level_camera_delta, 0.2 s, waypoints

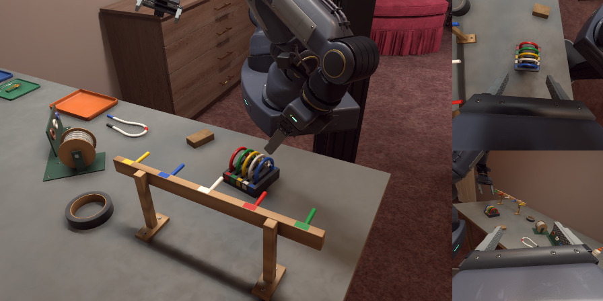R -231 307 1189, -2 11 -99, -93 -36 -2, 110. L 94 423 635, -39 86 34, 66 0 75, 81. Camera 580, -3 58 82, 100 6 0

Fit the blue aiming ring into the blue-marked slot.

R500500500500500500500 L507495494500500500500
